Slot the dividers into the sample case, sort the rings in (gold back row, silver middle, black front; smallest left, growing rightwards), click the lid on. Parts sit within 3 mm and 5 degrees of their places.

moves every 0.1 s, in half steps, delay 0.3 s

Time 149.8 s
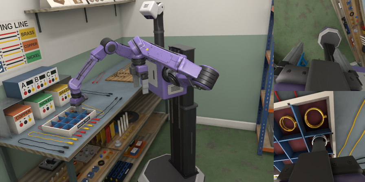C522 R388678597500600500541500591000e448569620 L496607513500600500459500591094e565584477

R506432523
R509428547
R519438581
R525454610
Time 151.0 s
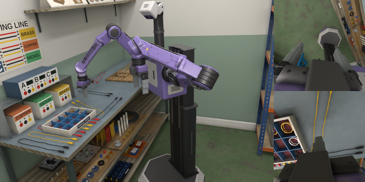C522 R395659631499600500541500591000e457547638 L496607513500600500459500591094e565584477

R534502642
R534502642
R539502641
R540500642
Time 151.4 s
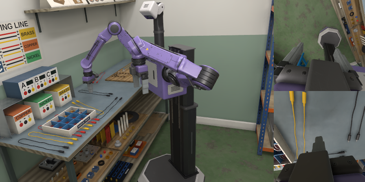C522 R401659654500600499541501591000e459543651 L496607513500600500459500591094e565584477

R545500639
R548500638
R552500637502498499500e520500558
R555500636e511504539
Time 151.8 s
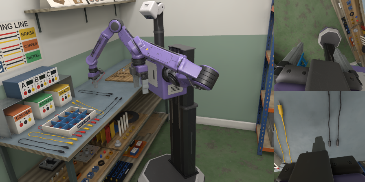C522 R406659677500600499541501591000e461542664 L496607513500600500459500591094e565584477

R559500635e501506523
R562498634e495508517
R564498632e488512517
R567498631e483516520
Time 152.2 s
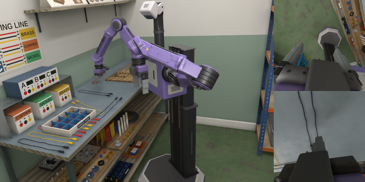C522 R414660699500600499540501592000e464542675 L496607513500600500459500591094e565584477

R569500630e478522523
R572500628e475528528
R572500628e471534533
R572498628e478536546
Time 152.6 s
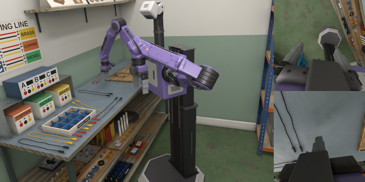C522 R424659721500600499540500592000e463543679 L496607513500600500459500591094e565584477

R570498628e484540554
R570498628e490544562
R572500627e488552565
R572500627e497556570
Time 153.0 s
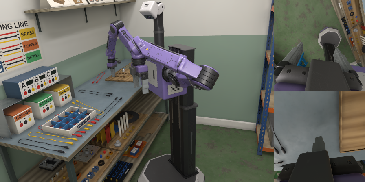C522 R434660739500600499540500592000e459548684 L496607513500600500459500591094e565584477

R572502627e500564575
R570504626e510568578
R568508621e510576576
R564512613e513582573
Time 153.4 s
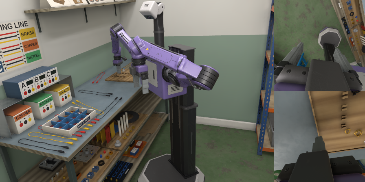C522 R446659760500600499540500592000e458556695 L496607513500600500459500591094e565584477

R556518598500498500500e514584565
R548524584
R534532560
R523538541502500501500
